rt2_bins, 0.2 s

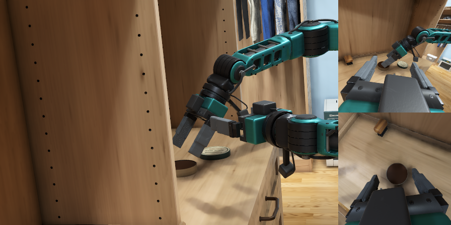R 628 163 64, 49 38 -78, 62 -79 0, 94. L 488 260 147, 71 -71 0, -71 -71 0, 94. Camera 290 1395 416, 28 -94 -21, -96 -27 -10

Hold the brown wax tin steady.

0 138 132 115 132 123 119 0 128 129 128 128 128 128 0
